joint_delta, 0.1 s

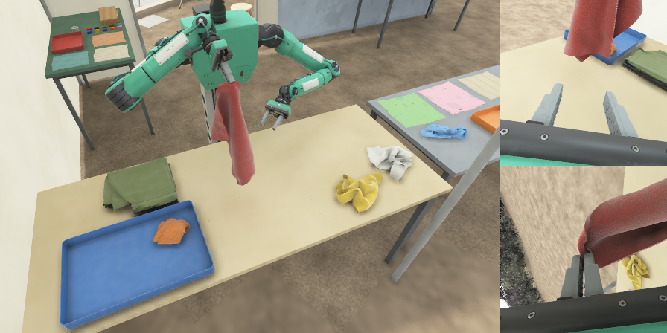R joints 94 35 -56 124 58 -102 155, 558 -106 1338, 80 16 -58, -57 -10 -82, 4. L joints 16 56 -47 140 23 -31 28, 441 92 1005, 59 -74 -32, -78 -62 1, 54. Torso joints 690. Base. Camera 1454 -362 1870, -66 23 -72, 35 94 -2

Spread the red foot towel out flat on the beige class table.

R500501499501498501499496 L401364532519321395532506 B500500500
